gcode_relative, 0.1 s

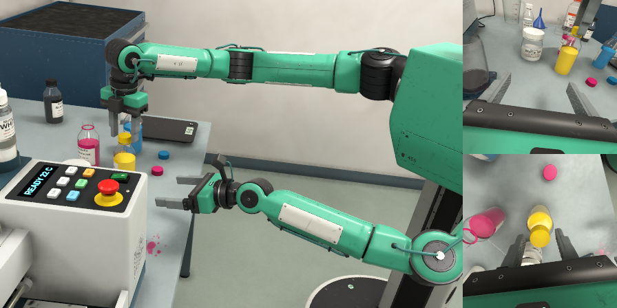R 621 -621 153, -1 0 -100, -43 90 0, 52. L 615 -414 93, 45 -86 -26, -89 -46 1, 97. Camera 1129 266 650, -64 -62 -46, -73 67 11

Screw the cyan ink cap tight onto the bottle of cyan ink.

T1 G91 G1 X-3.4 Y-1.6 Z7.0 A0.0 B0.1 C6.9 S51.5
T2 G91 G1 X0.0 Y0.0 Z0.0 A0.0 B0.0 C0.0 S97.1
